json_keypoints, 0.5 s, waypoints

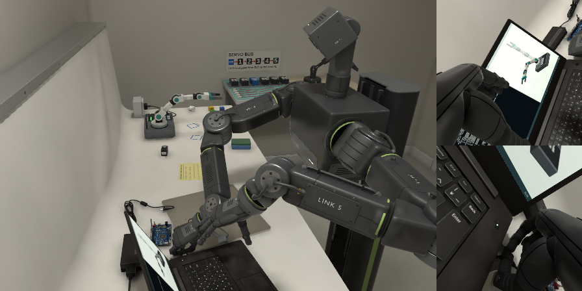R 516 74 759, 11 -28 -95, 98 21 5, 5, tips 15 26 90, 16 50 92, 6 37 53, -9 36 47, -18 35 43. L 430 311 1007, 0 -1 -100, -94 34 0, 81, tips 13 10 103, 18 -89 104, 3 -90 105, -11 -90 102, -24 -88 86. Base. Camera 550 901 1525, -15 -89 -44, -99 17 1
{"right": {"points": [503.4, 107.3, 873.7, 503.8, 71.1, 758.6, 528.2, 76.4, 759.7], "thumb": [15.0, 25.9, 90.3], "index": [15.9, 49.7, 91.7], "middle": [5.7, 37.4, 52.9], "ring": [-8.6, 35.7, 46.9], "little": [-18.3, 34.7, 42.7]}, "left": {"points": [429.5, 312.0, 1127.1, 382.5, 328.3, 1006.9, 477.1, 294.2, 1007.4], "thumb": [12.6, 10.3, 103.3], "index": [17.7, -89.0, 104.3], "middle": [3.3, -89.5, 105.3], "ring": [-10.5, -90.1, 102.1], "little": [-23.6, -87.9, 85.7]}, "base": [0.0, 0.0, 0.000]}

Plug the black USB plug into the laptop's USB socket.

{"right": {"points": [501.1, 115.3, 872.7, 504.1, 79.9, 757.6, 523.6, 84.2, 758.6], "thumb": [15.5, 33.8, 86.6], "index": [16.9, 42.2, 87.7], "middle": [5.7, 36.9, 53.1], "ring": [-8.8, 35.5, 47.1], "little": [-18.0, 34.5, 43.3]}, "left": {"points": [429.6, 311.9, 1126.9, 382.6, 328.4, 1006.7, 477.2, 294.3, 1007.1]}, "base": [0.1, 0.1, 0.000]}
